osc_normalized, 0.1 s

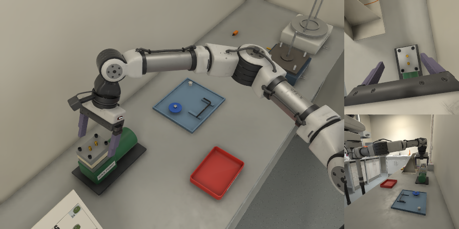R 822 214 164, 1 42 -91, 100 -3 0, 99. Base. Camera 379 533 866, 36 -55 -75, -82 -57 3

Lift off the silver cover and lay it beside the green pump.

[0.012, 0.007, 0.001, 0.054, -0.028, -0.279, -0.80, 0.000, 0.000, 0.000]
